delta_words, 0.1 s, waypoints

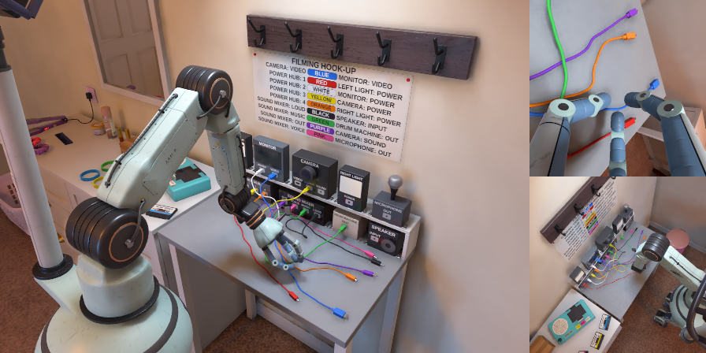R 57 804 877, 66 67 -34, -9 -37 -92, 20, tips 0 -18 146, 16 9 147, -16 9 147. Base. Camera 863, -2 51 86, 100 4 0

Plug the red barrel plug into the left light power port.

R left 25 down 4 near 25 cw 14 close 1t500501500i500500499m500500500 B500500500
